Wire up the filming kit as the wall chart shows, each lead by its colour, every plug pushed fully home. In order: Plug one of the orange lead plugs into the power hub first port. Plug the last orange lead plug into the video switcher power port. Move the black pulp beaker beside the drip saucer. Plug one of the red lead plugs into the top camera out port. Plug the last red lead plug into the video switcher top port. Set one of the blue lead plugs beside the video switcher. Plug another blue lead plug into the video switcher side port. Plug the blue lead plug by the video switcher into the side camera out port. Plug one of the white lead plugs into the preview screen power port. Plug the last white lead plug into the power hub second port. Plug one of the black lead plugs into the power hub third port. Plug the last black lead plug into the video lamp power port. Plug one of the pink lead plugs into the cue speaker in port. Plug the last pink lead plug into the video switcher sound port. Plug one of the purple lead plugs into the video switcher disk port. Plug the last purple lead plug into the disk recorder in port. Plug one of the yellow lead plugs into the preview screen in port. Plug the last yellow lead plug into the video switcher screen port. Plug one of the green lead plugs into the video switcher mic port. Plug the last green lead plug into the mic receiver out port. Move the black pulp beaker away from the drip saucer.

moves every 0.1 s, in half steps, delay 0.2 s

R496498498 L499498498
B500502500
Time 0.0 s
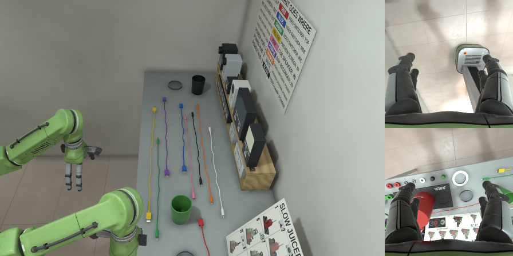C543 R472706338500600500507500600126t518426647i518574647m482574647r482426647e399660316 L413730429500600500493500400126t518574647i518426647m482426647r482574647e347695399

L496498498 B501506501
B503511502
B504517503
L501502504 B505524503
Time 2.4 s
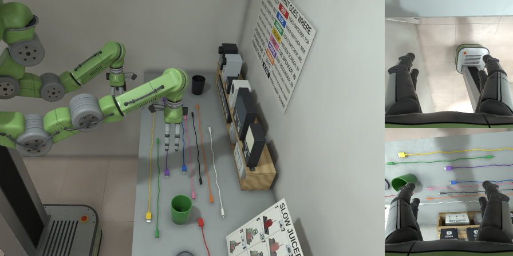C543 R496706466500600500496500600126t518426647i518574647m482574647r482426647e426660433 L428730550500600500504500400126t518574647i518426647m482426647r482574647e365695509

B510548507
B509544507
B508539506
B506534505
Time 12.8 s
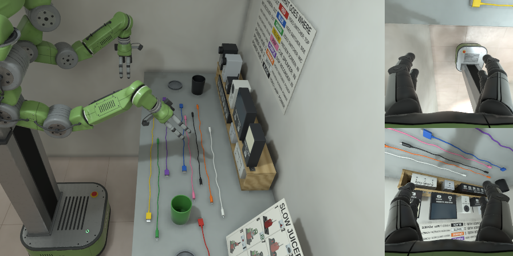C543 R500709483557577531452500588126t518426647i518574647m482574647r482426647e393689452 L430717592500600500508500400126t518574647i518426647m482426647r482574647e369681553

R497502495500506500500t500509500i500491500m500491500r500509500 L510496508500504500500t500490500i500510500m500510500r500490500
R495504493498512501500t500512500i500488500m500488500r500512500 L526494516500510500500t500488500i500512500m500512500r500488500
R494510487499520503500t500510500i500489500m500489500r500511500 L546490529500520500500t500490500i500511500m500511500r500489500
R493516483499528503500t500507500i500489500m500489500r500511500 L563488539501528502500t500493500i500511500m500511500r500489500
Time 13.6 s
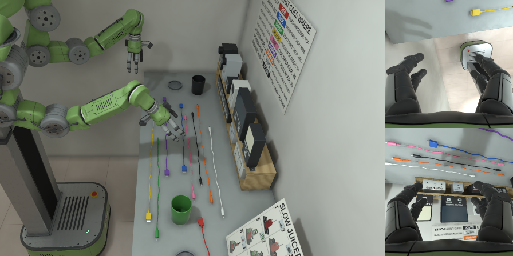C543 R499713479560578518472500596096t518442647i518555647m482555647r482445647e390690453 L443715600498600500488500401096t518557647i518446647m482446647r482554647e383678562

R488522475501538504500t500508500i500488490m500488490r500512490 L551502507503538505500t500492500i500512489m500512489r500488489e550492517
R489522473499538503500t500509498i500487485m500487485r500513485 L546506500505536504500t500491498i500513485m500513485r500487485e546498510
R488522475499536503500t500509495i500489489m500489489r500511489 L542512493506536505500t500491494i500511489m500511489r500489489e538500503
R489518476501538504500t500509492i500490494m500490494r500510494 L538512488506536505500t500491491i500510494m500510494r500490494e534498496
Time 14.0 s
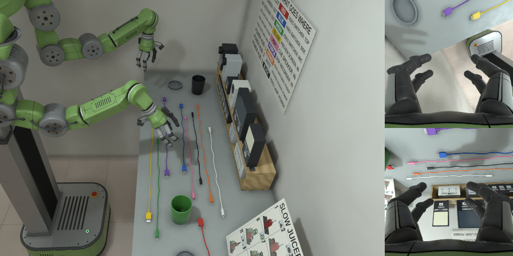C543 R497718473560580501499500600073t518451647i518539642m482539642r482461642e388690454 L456715605493600502461499408072t518549647i518461641m482461641r482539641e396675567

R488522475501538504500t500509488i500491498m500491498r500509498 L534516482506536505500t500491489i500510499m500510499r500490499e528502491
R488522475501538504500t500511489i500494499m500494499r500506499e509492506 L530518477507536507500t500489489i500510500m500510500r500490500e524508486
R488524475501536504500t500509493i500494500m500494500r500506500e512492507 L526520475507536507500t500490493i500505500m500505500r500495500e520510484
R488520475501536504500t500508497i500495500m500495500r500505500e515492507 L524520471509536506500t500491497i500504500m500504500r500496500e515510480
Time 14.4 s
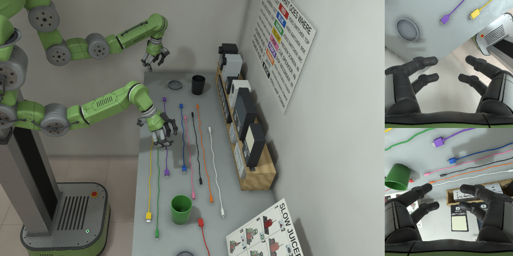C543 R495722468555582485527500596046t518464638i518526631m482526631r482474631e389691455 L465718603489599508438500421045t518536638i518475631m482475631r482525631e403674567

R486522476502538503500t500508499 L520524465509536506500t500492499
R486520476502538503500i500497500m500497500r500503500 L517524462512536507500
R486522476503538505500t500504500 L515526458512536507500t500495500
R486522476503536505500t500504500 L513528455512534504500t500501500i500501500m500501500r500499500
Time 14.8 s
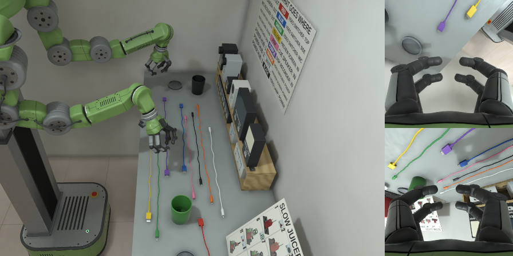C543 R492727462547584472552500586028t518475631i518520631m482519631r482480631e391689456 L470723598487598517420499440027t518524631i518481631m482481631r482519631e407677563

R486522476502536503500t500500499i500498499m500498499r500502499 L509528453512534504500t500497498i500507497m500507497r500493497
R484520477502538503500t500503498i500493497m500493497r500507497 L507530449512534504500t500497500i500501500m500501500r500499500
R484520477504538502500t500502500i500501500m500501500r500499500 L506530448512534504500t500497500i500498500m500498500r500502500
R484522477504536502500i500502501m500502501r500498501 L504530449512532504500t500499501i500497501m500497501r500503501
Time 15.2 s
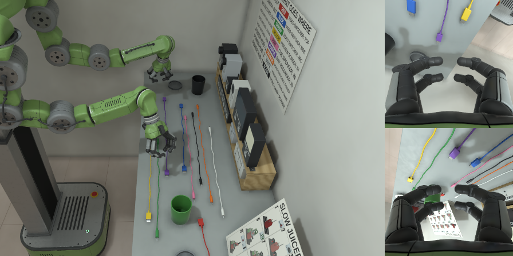C543 R490733457535586462573500568022t518480631i518518631m482518631r482482631e394688457 L474729589489595529407500463021t518521630i518483630m482483630r482517630e406683556

R484522477504536502500 L501526456511528502500
R485520479504534502500 L500520464510522500500
R489516483504530502500 L499514477507514500500
R489512488503522501500 L498508487
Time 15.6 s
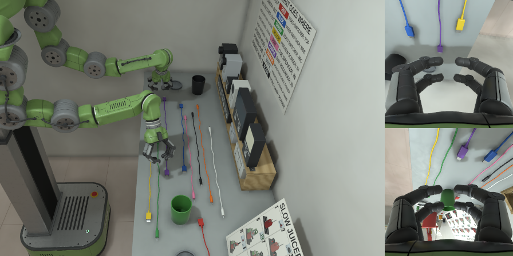C543 R486738452522587456589500546019t518482630i518517631m482517631r482483631e398687457 L475735579494592539401500485019t518518631i518482630m482482630r482518630e403690549

R492506491500514500500 L498504494500502500500
R494504495500508500500
hold
R497500499
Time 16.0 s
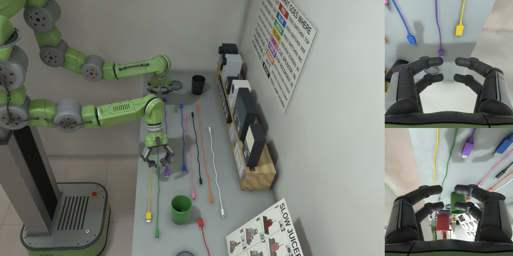C543 R484741449514588455596500529020t518482631i518518631m482518631r482482631e401686457 L475738576497591542400500492019t518518631i518482630m482482630r482518630e401692547

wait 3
L497498499
hold
L496496498
hold
L497498499
hold
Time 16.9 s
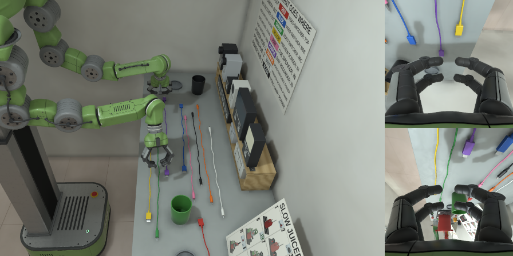C543 R484741449513588455596500529020t518482631i518518631m482518631r482482631e401686457 L475737575497591542400500492019t518518631i518482630m482482630r482518630e401692547

hold
B503500500
B511499500
B521499500
R504502499501502502500 B530498500
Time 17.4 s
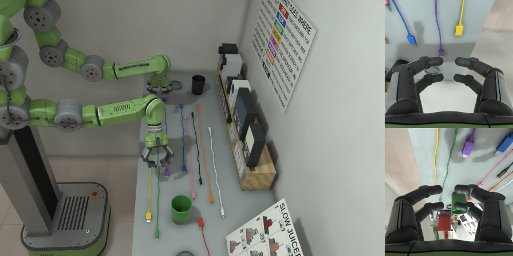C543 R485740449514588455596500529020t518482631i518518631m482518631r482482631e403686457 L476737576497591542400500492019t518518631i518482630m482482630r482518630e403692547

B538498500
B545498501
B550498501
B551497500
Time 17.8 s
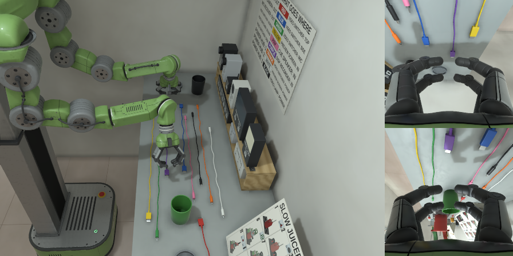C543 R498741449513588455596500528020t518482631i518518631m482518631r482482631e413685457 L489737576497591542400500492019t518518631i518482630m482482630r482518630e413692547

B551497500
B549497500
B545497501
B539498500
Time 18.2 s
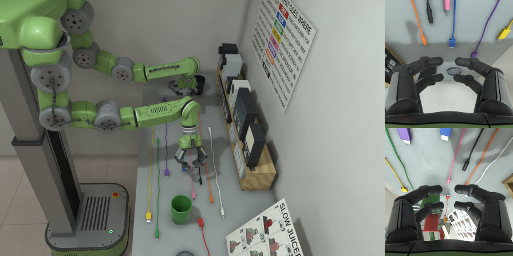C543 R523741450513588455596500528020t518482631i518518631m482518631r482482631e440686458 L514738577496591542400500492019t518518631i518482630m482482630r482518630e439692548

B532499500
B523499500
B512499501
hold
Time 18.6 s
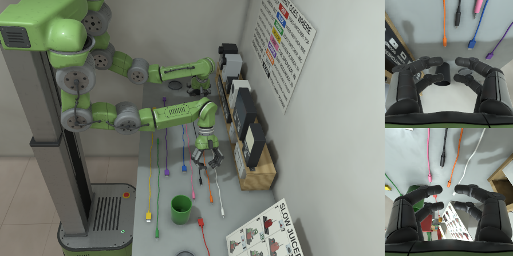C543 R537741451513588455596501528020t518482631i518518631m482518631r482482631e451686459 L528738577496591542400500492019t518518631i518482630m482482630r482518630e451692549

hold
hold
hold
hold
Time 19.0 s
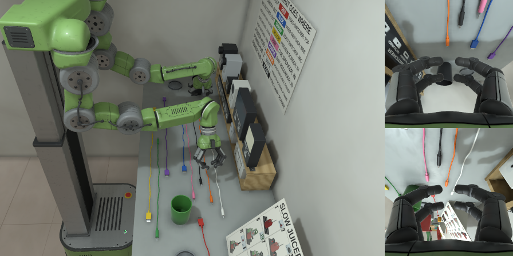C543 R537740451513588455596500528020t518482631i518518631m482518631r482482631e454686459 L528737577497591542400500492019t518518631i518482630m482482630r482518630e454692549

hold
hold
hold
hold
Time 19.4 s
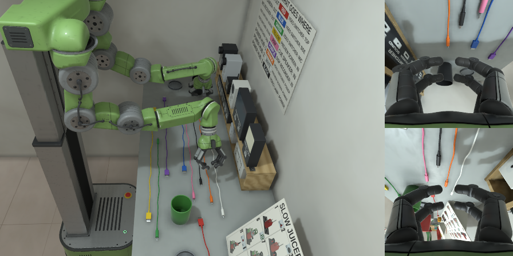C543 R538741451513588455596501528020t518482631i518518631m482518631r482482631e455685459 L529738577496591542400500492019t518518631i518482630m482482630r482518630e454692549

hold
R499500491500504500500
R504506478503508501500
R507510461504514499500
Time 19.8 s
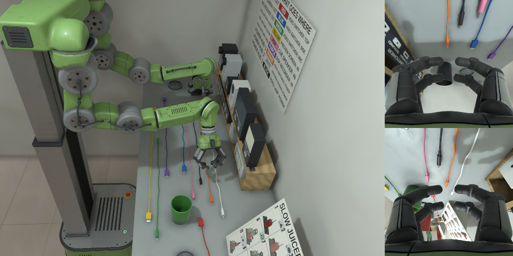C543 R537741451513588455596500528020t518482631i518518631m482518631r482482631e455686459 L528737577496591542400500492019t518518631i518482630m482482630r482518630e454692549

R507514447506520501500
R507512447506522501500
R506510452504518499500
R504506466502512499500
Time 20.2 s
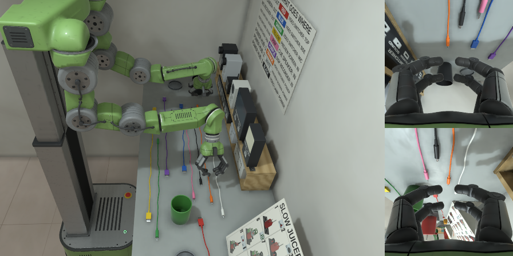C543 R539743442507590457599501516020t518482631i518518631m482518631r482482631e458685456 L529737577496591542400500492019t518518631i518482630m482482630r482518630e454692549

R500504478502508499500
hold
hold
R498498501
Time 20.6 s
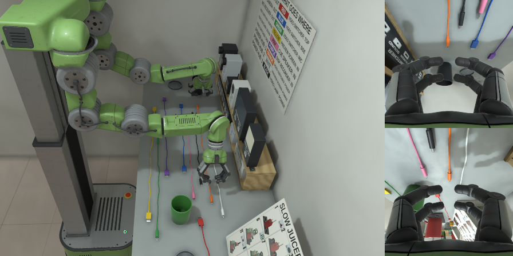C543 R540745435503591458600500508020t518482631i518518631m482518631r482482631e461684454 L529737577496591542400500492019t518518631i518482630m482482630r482518630e454692549

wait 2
R498502497496500501500
R498508494490500500500
R500516490482500498500
R501524487474500498500
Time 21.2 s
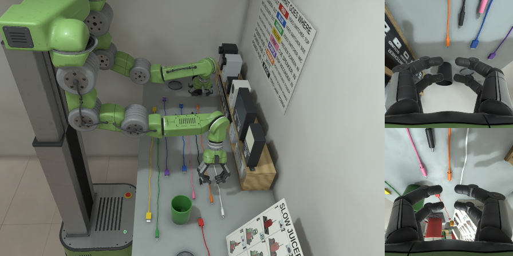C543 R540745435503590457600500508020t518482631i518518631m482518631r482482631e461685454 L529737577496591542400500492019t518518631i518482630m482482630r482518630e454692549

R500532483469502497500
R502540482466500496500
R502544482463500496500
R501546484466500496500
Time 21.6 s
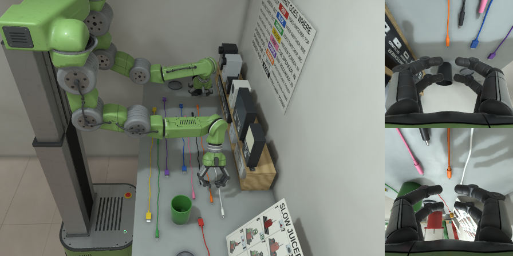C543 R541750432504582442600500507020t518482631i518518631m482518631r482482631e463687456 L529737577496591542400500492019t518518631i518482630m482482630r482518630e454692549

R499546488472500498500
R498544494479498497500t500503500i500497500m500497500r500503500
R498532497486498497500t500505500i500495500m500495500r500505500
R497518499493498497500t500505500i500495500m500495500r500505500
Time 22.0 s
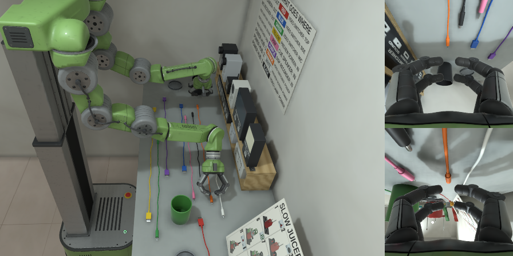C543 R542760428504565424600501506020t518482631i518518631m482518631r482482631e468690460 L529737577496591542400500492019t518518631i518482630m482482630r482518630e454692549

R497506499t500504500i500495500m500495500r500505500
Rt500503500i500495500m500495500r500505500
Rt500498500i500495500m500495500r500505500
Ri500500499m500495500r500505500
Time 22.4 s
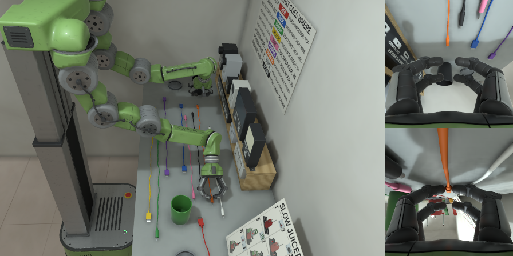C543 R542764428506560420600500507010t518487631i518513631m482513631r482487631e471691462 L529737577496591542400500492019t518518631i518482630m482482630r482518630e454692549

Rm500495500r500505500
Rm500495500r500505500
Rm500494499r500506499
Rm500494499r500506499
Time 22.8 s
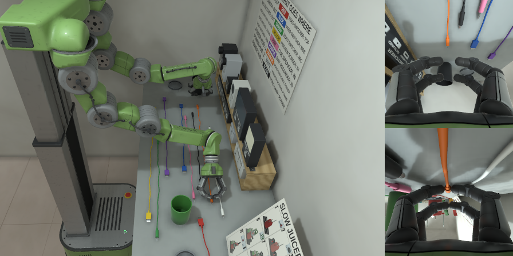C543 R542764428506560420600500507010t518486630i518512630m482507631r482493631e471691461 L529737577496591542400500492019t518518631i518482630m482482630r482518630e454692549

Rt500505499i500494498m500492495r500508495
Rt500512494i500484491m500483487r500517487
Rt500517490i500477484m500475479r500525479
Rt500517489i500476483m500474478r500526478
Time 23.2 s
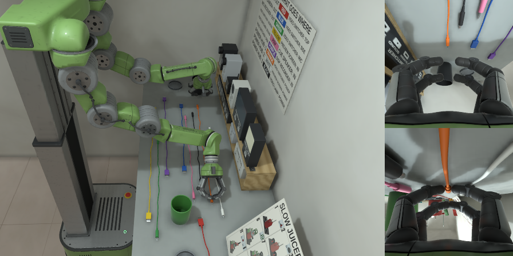C543 R542764428506560420600500507009t518486630i518512630m482506633r482494633e471691461 L529737577496591542400500492019t518518631i518482630m482482630r482518630e454692549

hold
Ri500475482m500473478r500527478
hold
hold
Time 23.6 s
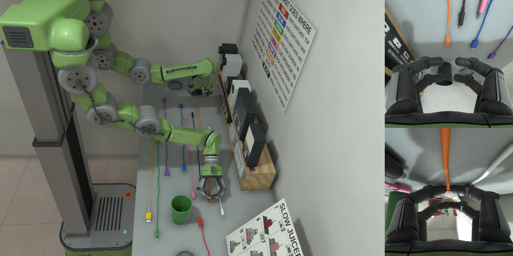C543 R542764428506560420600500507006t518489630i518511630m482505632r482495632e471691461 L528737577496591542400500492019t518518631i518482630m482482630r482518630e454692549

R498488501 L499506498
R496474505 L502516499
R496458512503502501500t500515490i500476484m500475480r500525480 L502526499
R495454518t500512492i500481488m500479485r500521485 L502532499
R496470519t500511493i500482489m500480486r500520486 L499526498
